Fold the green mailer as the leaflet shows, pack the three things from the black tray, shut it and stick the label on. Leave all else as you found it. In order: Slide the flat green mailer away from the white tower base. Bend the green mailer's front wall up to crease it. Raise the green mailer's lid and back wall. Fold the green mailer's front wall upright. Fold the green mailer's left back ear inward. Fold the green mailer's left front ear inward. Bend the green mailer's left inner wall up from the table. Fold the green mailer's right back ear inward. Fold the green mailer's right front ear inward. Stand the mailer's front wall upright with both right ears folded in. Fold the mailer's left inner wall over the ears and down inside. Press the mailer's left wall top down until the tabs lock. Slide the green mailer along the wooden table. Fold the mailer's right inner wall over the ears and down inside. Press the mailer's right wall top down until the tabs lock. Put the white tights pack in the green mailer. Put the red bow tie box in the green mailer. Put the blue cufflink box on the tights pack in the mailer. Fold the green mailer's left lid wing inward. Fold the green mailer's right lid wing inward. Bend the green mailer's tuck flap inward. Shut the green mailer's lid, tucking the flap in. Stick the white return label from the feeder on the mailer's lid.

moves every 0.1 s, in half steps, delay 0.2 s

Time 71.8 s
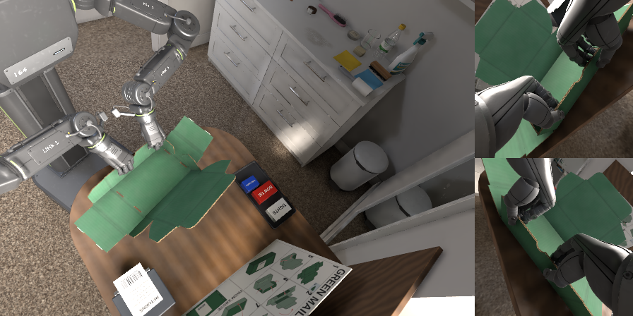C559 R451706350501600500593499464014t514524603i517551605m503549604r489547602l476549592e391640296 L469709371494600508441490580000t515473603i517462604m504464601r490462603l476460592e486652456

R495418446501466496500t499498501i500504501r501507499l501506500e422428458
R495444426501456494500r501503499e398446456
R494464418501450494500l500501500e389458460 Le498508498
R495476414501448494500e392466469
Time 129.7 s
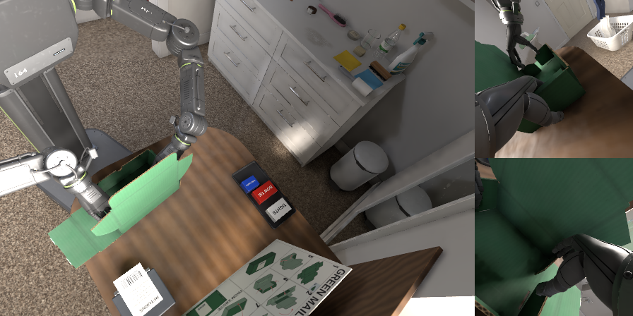C559 R447703312505600495579493439067t512499604i518581605m504576604r489581602l477580590e367637287 L481716356492599491566512575028t512472604i518432605m504431605r489432602l477432592e487651443

Rm500510503 Lt500497500r500501500l500499500
Lt500497500r500501500l500499500
Rm499511502 Lt500497500r500501500l500499500
Rm499512502 Lt500497500
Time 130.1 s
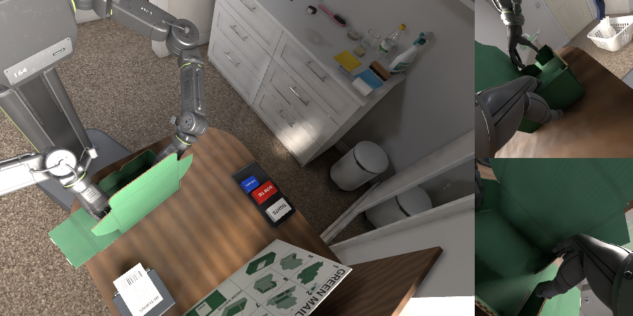C559 R447703312506600495579493439068t512499604i518581606m504577605r489581602l477580590e367637287 L481716356492599491566512574025t513468605i518431605m504431605r489431602l477431592e486651443

Rm499513501 Lt500496500l500499500
Lt500498499i500502500m500501500r500501500
Rm499514500 Lt501489494i500508499m500504499r500502500
Lt503478488i500515498m500508498r501504500
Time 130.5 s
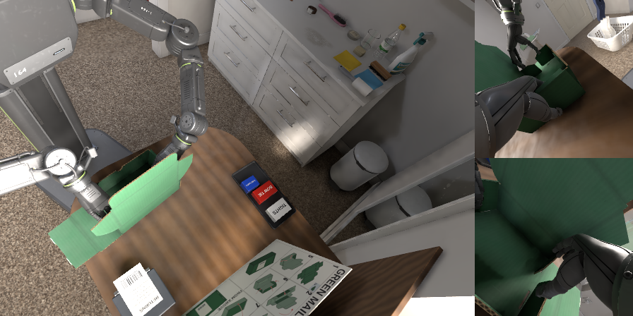C559 R447702312506600495579492439068t512499604i518581606m504577606r489581602l477580590e367637287 L481716356492599491566512574021t513465605i518431605m504430605r489431602l477429592e486651443

Rm499510500 Lt504472483i499519497m500510498r501505499l500501500
Rm500503501 Lt503477485i499515497r500505499l500503500
Rm500498501 Lt503478486m500505499r500505499l500504501
Rm500494501 Lt502478486i500512497r500504500l500504501
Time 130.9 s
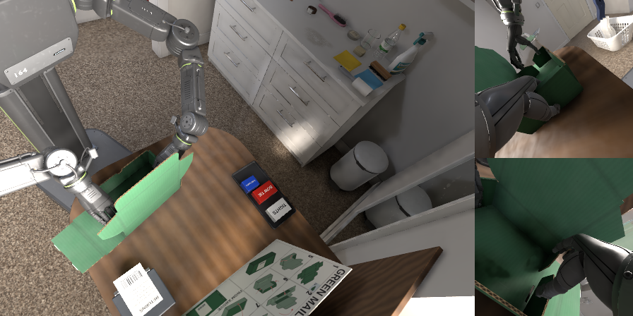C559 R447703312506600495579492439076t512499604i518581606m503593605r489581602l477580590e367637287 L482716356492599491566512574006t514457601i517439605m504439604r490435602l477428592e487651443

Rm501491502 Lt502478487r500503500
Rm501490502 Lt502477486i500512497m500504499r500503500l501502500
Rm501487502 Lr500503500
Rm501485502 Lt502476485i500512497r500503500
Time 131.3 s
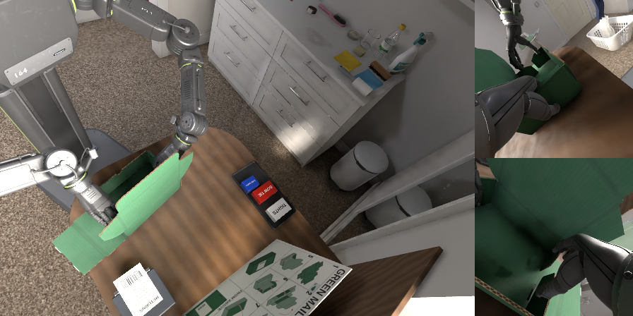C559 R447703312506600495579492439076t512499604i518581606m503593604r489581602l477580590e367637287 L482716356493599491566511574004t514457601i517441604m504440604r490440601l476431592e487651443

Rm501483502 Lm500504499r500503500l500502500
Rm501482501 L498498500500498502500
Rm501481501 Lt502476485r500504499l500502500
Rm501483501 Ll500502500
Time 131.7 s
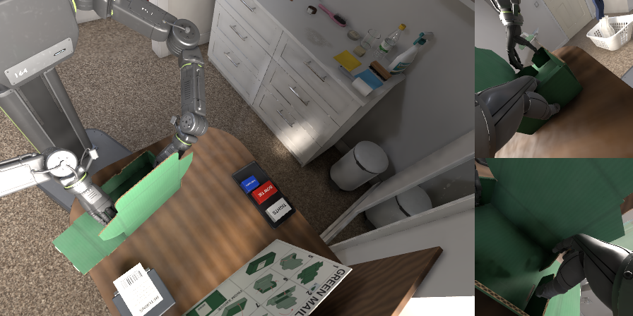C559 R447703312506600495579492439073t512499604i518581606m503588605r489581602l477580590e367637287 L482716356493599491566511574004t514457602i518441604m504441604r490441602l477432592e487651443

Rm500486501 Ll500502500
Rm500489501 Ll500502500
Rm500497501 Lt502477486i499513497l500503500
Rm500508500 Li499515496m500505499l500502500
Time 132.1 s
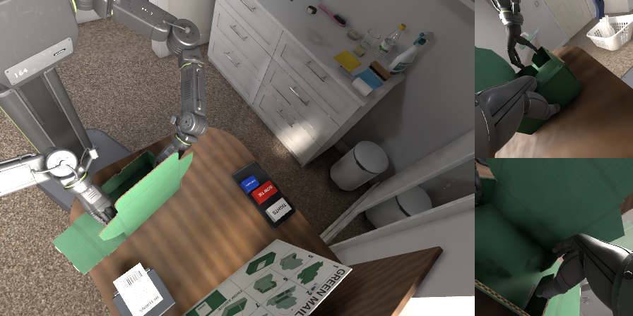C559 R447704312505600496579493439065t512499604i518581606m504572605r489581602l477580590e367638287 L482716356493599492566511574004t514456602i518440605m504440604r489442602l477434592e487651443

Rm500510500 L497498504
Rm500510500 Lt501477486i500516496m500506499l500502500
Rm500507500
Rm500503500
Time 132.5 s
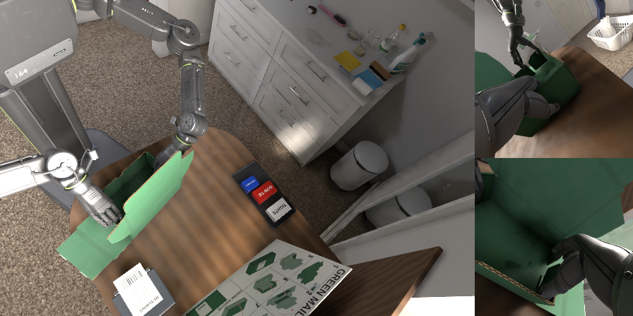C559 R447704312504600497579495439068t512499604i518581606m504577606r489581602l477580590e367637287 L482716356492599492565511575004t514456602i517440605m503441604r489442602l477436592e487651443

Rm500500499
R500498502t500504501i500499500r500498500l500498501 Lm501506498r501504499l500502500
R500476502t500509501i500493500m500494500r500492500l500493502
R499450506500498498500t500513500i500489500m500489500r500487500l500489502e496474497
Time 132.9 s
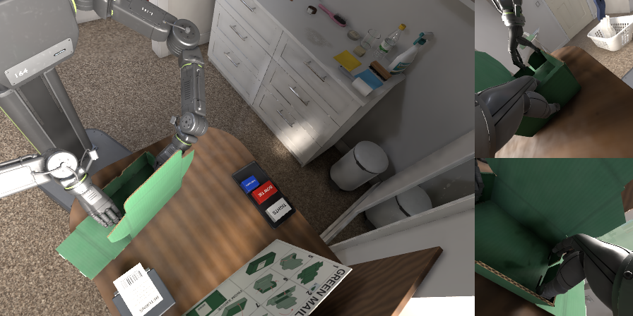C559 R447704312504600497579495439069t513499604i518581606m504581605r489580602l477580590e367637287 L482716356492599492565511575003t514456602i517440605m503441604r489442602l477438592e487651443

R505436531498492498500i500489500m500488500l500493501e510472500
R511438563497486495500t500501500i500499500m500499500r500497500l500499500e530474503 Ll500502500
R519454597497478495500t501512499i500493500m500496500r500498500l500499500e557490512
R526468618497472493500t500501500i500497500m500496500e578490520
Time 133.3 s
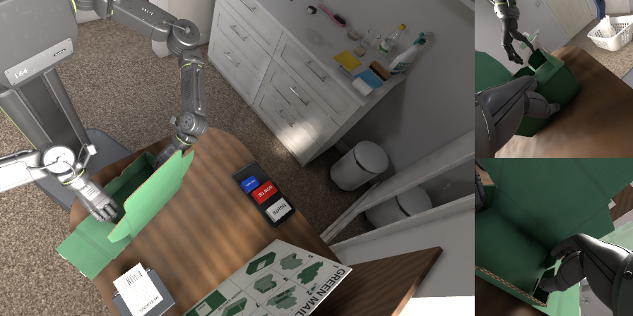C559 R448696316505600496581493441047t513511605i518570606m504571605r489569602l477570592e368634287 L481716356492599492565511575003t514456602i517440605m504441604r490442602l477439592e487651443

R530480629497470493500t501510498i500494499m500496499e600472530 Lt500477487l500502500
R531486633495470491500t500496500i500500499m500498500e615452541 Le498504498
R532494628495474491500i500501500e621446552
R536502620495478491500e621452564
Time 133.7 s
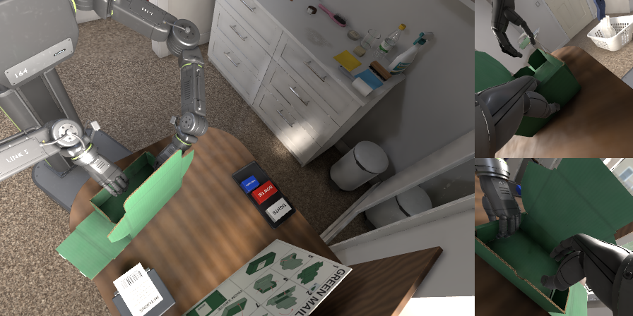C559 R453692335510599495588489454036t513517604i518565605m504567605r489568602l477569592e382630291 L482716356492599492565511575003t514456603i517440605m504441604r490442602l477442592e487651443

R540512607497484491500e613468573 Lt500477486l500499500
R543520599497488491500e608476580
R545524591497490491500e596492580
R546526585497492491500e582510575
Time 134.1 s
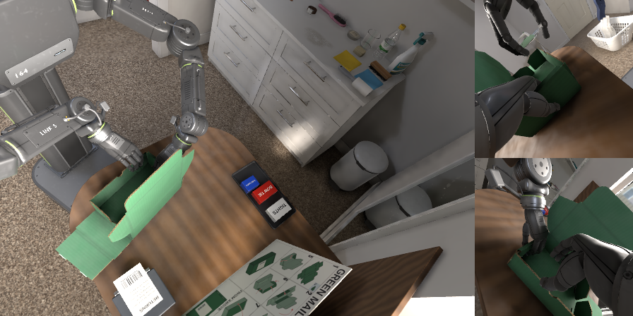C559 R459693351515599494592484463042t513512604i518567605m504567605r489567602l477569592e397624298 L482716356492599491565512575003t513456603i517440605m504441604r490442602l477441592e487651443

R535520565
R519512540499498494500
hold
hold
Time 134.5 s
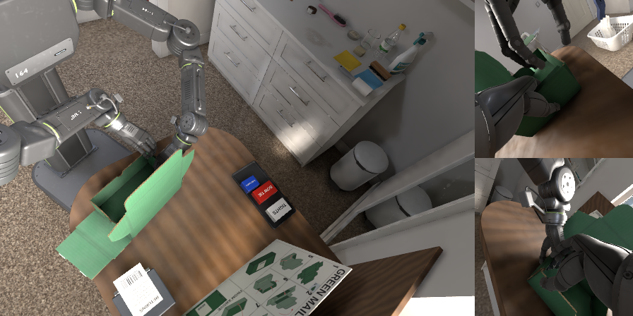C559 R467697364519598493592480467042t513512604i518567605m504567605r489567602l477569592e412625311 L482716356492599491565512575003t513456603i517440605m504441604r490442602l477441592e487651443

hold
hold
Lt500478486m500507497r500504499l500501500
hold
L496498501
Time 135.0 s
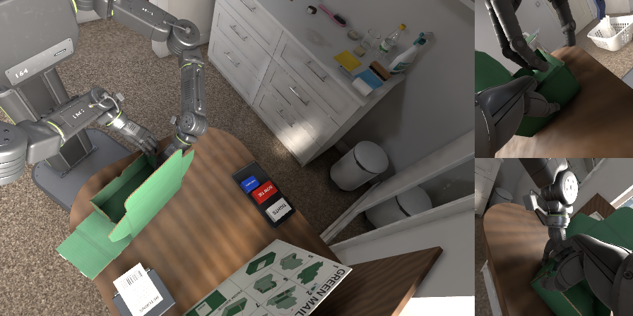C559 R467697364520598493592479467042t513512604i518567605m504567605r489567602l477569592e412625311 L482716356492599491565512575003t513456603i517440605m504441604r490442602l477441592e487651443

R496498499 Lt499478487
hold
hold
hold
R494514497
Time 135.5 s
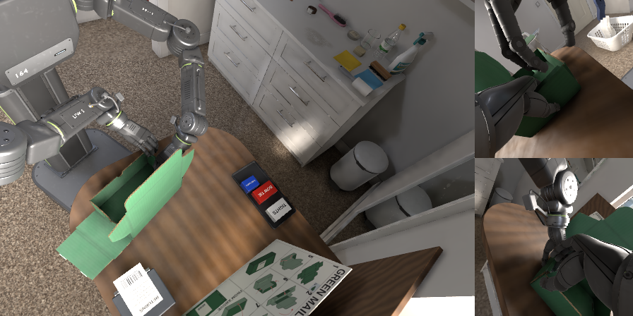C559 R467697364520598493592479467042t513512604i518567605m504567605r489567602l477569592e412625311 L481716356492599491565512575004t513457603i517440605m504441604r490442602l477442592e487651444

R493528493
R491536492 L498500502
R493536495 L498502500
R496534499 L498504502
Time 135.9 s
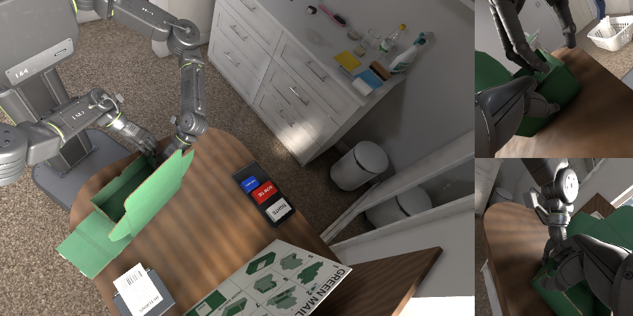C559 R466700364520598493592479467042t513512604i518567605m504567605r489567602l477569592e412628311 L481716356492599491565512575004t513457603i517440605m504441604r490442602l477442592e487651444

R496536499500500502500e506520509 Lt499484491i500512497m500505498r500503499
R496534499 L498506500t500494497i500504499m500502499r500501500
Rm500497503 Lt500501500i500499500m500499500r500499500l500499500
R498528500m500496505 Lt500501500r500498500l500498500
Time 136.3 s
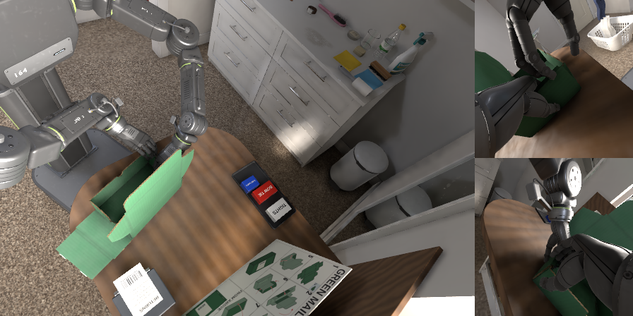C559 R466702363522597492592477467043t513512604i518567605m503569602r489567602l477569592e413630312 L481716356492599491565512575004t513457603i517440605m503441604r489442602l477442592e486652443

Rm500495506 Lt500501500i500498500m500498500r500498500l500497500
Lt500501500i500498500m500498500r500497500l500497500
Rm501494507 Lt500507500i500494500m500494500r500494500l500495500
Rm501494507 Lt500519500i501491500m500493501r500494500l500493500
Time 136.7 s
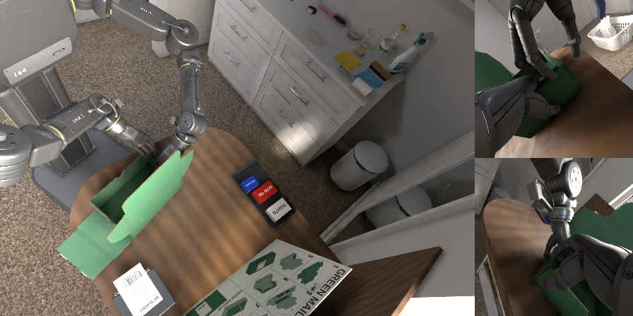C559 R466703363523597491591475468044t513512604i518567605m503569601r489567602l477569592e413630312 L481716356492599491565512575009t513460603i517438605m503439604r489440602l477439592e486652443

Rm501494507 Lt500522500i501491500m500495501r500497500l500493500
Rm501494506 Lt500515501i501494500m500499501r500501500l500494499
Rm502494506 L502500500i501497500m500502501r500503500
L502496500m500503500r500504500l500499500
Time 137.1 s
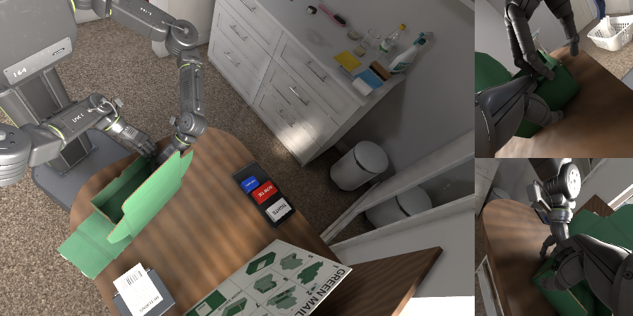C559 R466702363524597490591475468043t513512604i518567605m503568604r489567602l477569592e413629312 L481717356492599491565512575035t513478604i517428605m503432605r489435602l477431592e486652443

L502492500m500504500l500502500
R498534500m502494505 Li500502500m500504500l500504501
Li500504500m500504500l500505500
Li499505500l500505500
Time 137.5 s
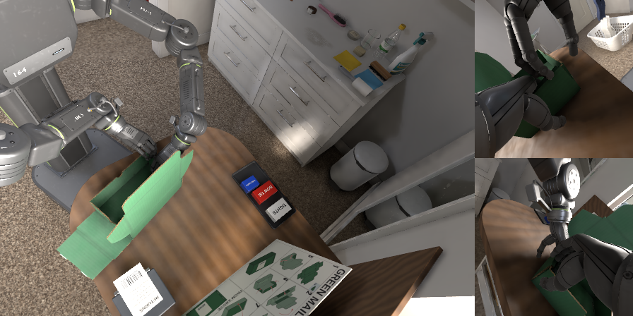C559 R466702363524597490591474468043t513512604i518567605m503568605r489567602l477569592e413629312 L481716356492599491565512575038t513482604i518426605m503436605r489439602l477431591e486652443

Li500505500l500504500
Li500505500
Li500505500
Rm501494504 Li500505500
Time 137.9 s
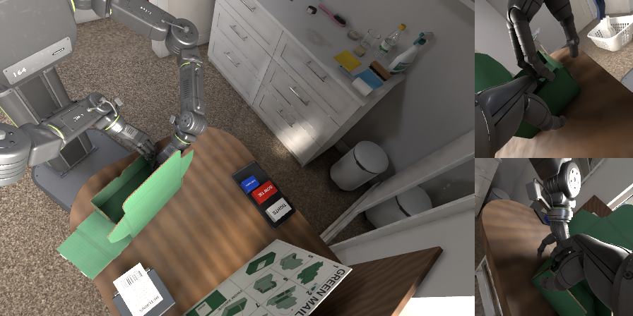C559 R466702363524597490591474468043t513512604i518567605m503567605r489567602l477569592e413629312 L481715356492599491565512575033t513482604i518432605m503439605r489439602l477436592e486652443

Li500505500
hold
hold
Li500502500
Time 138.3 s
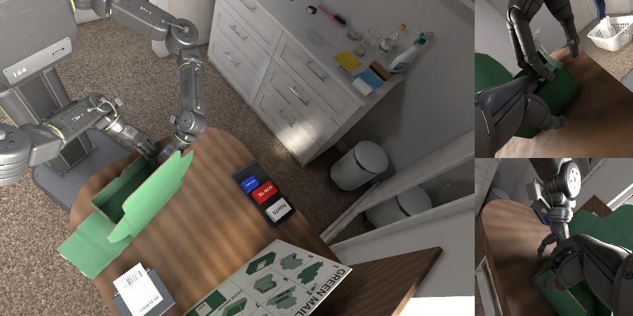C559 R466702363524597490591474468043t513512604i518567605m503567605r489567602l477569592e413629312 L481715356492599491565512575030t513481604i518438605m503439605r489439602l477437592e486652443

hold
L506504499
L508504499i500502500
Lt500501500
Li499503500
hold
Li499504500
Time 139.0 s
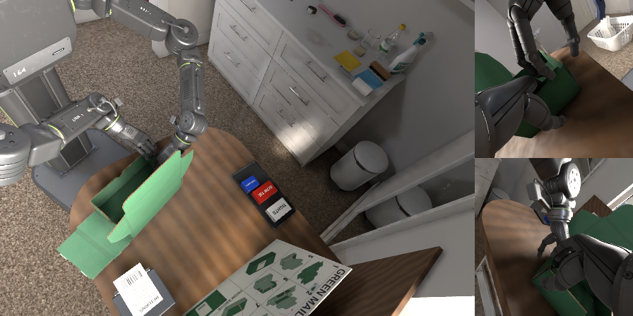C559 R466702363524597490591474468043t513512604i518567605m503567605r489567602l477569592e413629312 L481716356492599491566512575031t513482604i517438606m503439605r489439602l477437592e486652443

Rm501493504
L504502499
L505502493500494500500i500504499
L504502487500486502500
L503502480500482502500
L502500478500480502500
L501500484500484500500i500499500
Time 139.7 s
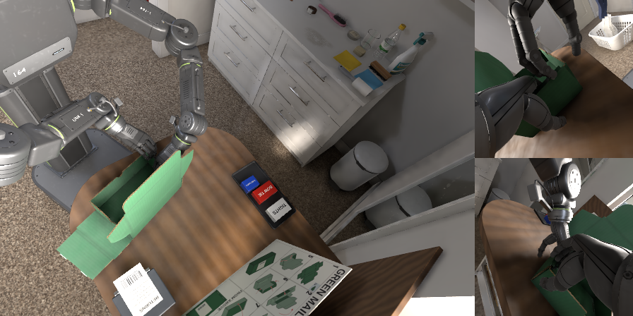C559 R466702363524597490591474468043t513512604i518567605m503567605r489567602l477569592e413629312 L481716355493599491562512577030t513482604i517441605m503439605r489439602l477437592e486652443

Rm501493503 Li500498500
hold
hold
Li500499500
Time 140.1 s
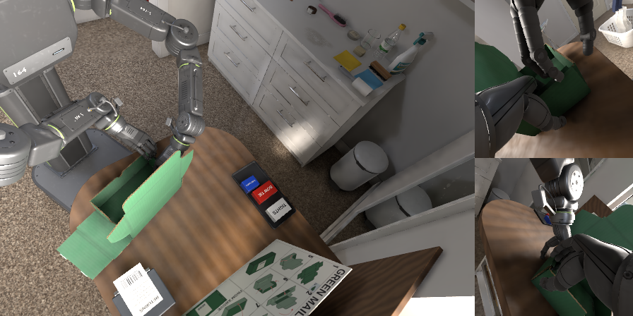C559 R466702363524597490591474468042t513512604i518567605m503567605r489567602l477569592e413629312 L481715353493599490556512582030t513482604i517441605m503439605r489439602l477437592e486651443

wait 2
R496528499504494501500m502494504 Lt500495500i500504500m500505500r500504500l500505500
R494522497501488492500 Lt500489500i500510500m500510500r500510500l500511500
R495520495499480484500 Lt500491500m500508500r500508500l500509500
R493522495498474477500t500501500i500499500r500499500l500499500 L500500498t501491498i500504499m500502499r500506500
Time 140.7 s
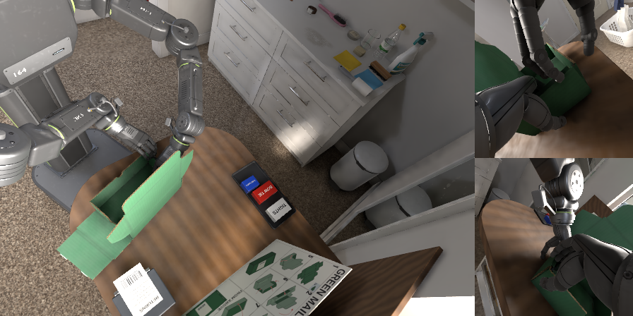C559 R466702363526596490591472469042t513512604i518567605m503566605r489567602l477569592e412630311 L481716353493599490556512582026t513480605i517442605m503442605r489441602l477440592e487651443

R493522495497468473500m501495502e463544467 Lt500499500i500501500m500502500r500501500l500502500
R493524495497466471500t500503500i500497500m500497500r500497500l500499500e449558456 Lt500497499i500502500m500501500r500503500l500502500
R495522491499466469500t500504500m499498498l500497500e435568452 Lt501485495i500509498m500505499r500505500l500504500
R500518490499468471500t500502500m499496498l500498500e437560456 Lt503472487i500515494m500508497r500502500l500501500
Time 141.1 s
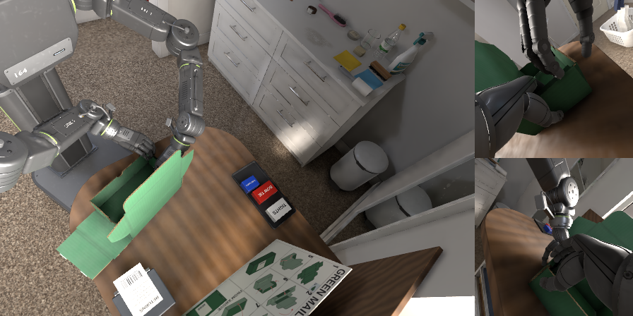C559 R466702362542591491589458483040t513513604i518566605m505564607r489567602l477568592e408635307 L482716352493599490556512582011t513472604i517448605m503448605r489448602l477447592e487651443

R501512492500476480500t500502500i500499500r500496500l500496500e447546466 Lt503473486i499514494r501504499l500503500
R503506496500486488500t500506499i500496499m500496500r500493500l500493500e463534479 Lt503475488m501506498r501505498
R506504499501494492500m500497500 Lt503478489i499512495r501504498
R508502499501498494500r500496500e483526495 Lt503480491i501511496m501505498l501503499
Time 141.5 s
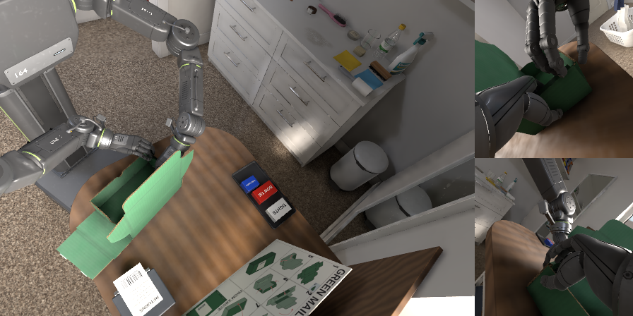C559 R466703361556583497583444497035t513516604i518564605m503562604r489563602l477565592e399643301 L482716353493599490556512582004t513468603i517452604m503451604r490450602l477450592e487651443

R508500501501498496500e483524495 Lt502483493i501509497m500504498r500503499
R506500499e482526497 Lt501486495i500507498m500503499r500502499
R504500499500500498500t500504500i500498501m500497501r500499500l500498500e488518498 Lt501488495i499505498m500502499r500501500l501501500
Rt500505499i500498500r500497500l500497500 Lt501490496i500504498m500501499
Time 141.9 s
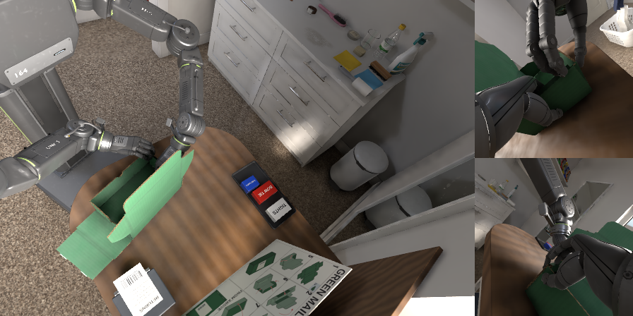C559 R467703361559581499581441499028t513519604i518560604m503559604r489558602l477559592e397646300 L482716352493599490556512582004t513469603i518452605m504451604r490451602l477451592e487651443

Rt500506499i500498500 Lt501492498i500503499m500501500
Rt500507499i500498500m500497500r500497500l500497500
Lt501488496i500505498m500502499r500502499
Ri500498500m500496499 Lt502489496
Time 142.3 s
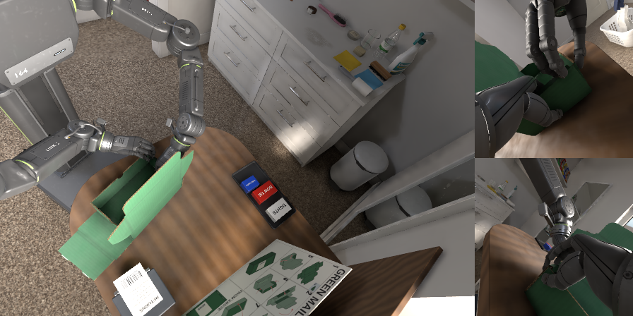C559 R468703361559581499581441499027t513519604i518558605m503558605r489555602l477557592e395648300 L482716352493599490556512582006t513469604i518451605m504451605r490451602l477450592e487651443

Rr500499500 Lm500503499
Lt502490497i499505499r500501500
R500502498 Lt502489496
R503506496 L498502502
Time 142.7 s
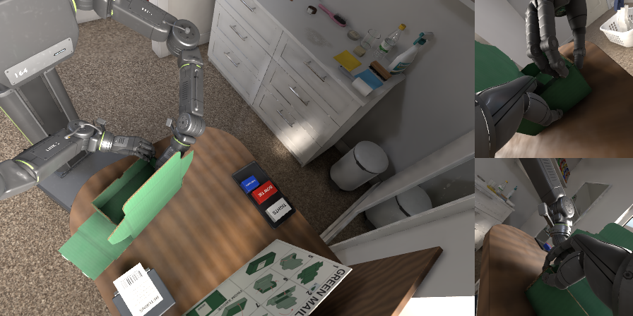C559 R468703361559581499581441499025t513520604i518556605m503558605r489553602l476555592e395648300 L482716352493599490556512582005t513469604i517452605m504451605r489451602l477450592e487651443

R503512494 L498504502t502490497m500502499r500502499
R503514494 Lt501492497i500504498
R503518494 Lt501493498i500503499
R505520493 Lt502494498r500501500
R505522493 Lt502493498
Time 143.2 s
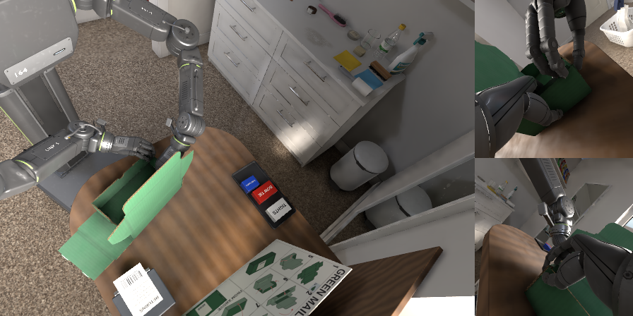C559 R468703361560580499580440499024t513521604i518556605m504559604r489553602l476555592e395648300 L482716352493599490556512582005t512469604i517452605m503451605r489451602l477450592e486651442

hold
Lm500501500
Lr501502499
hold
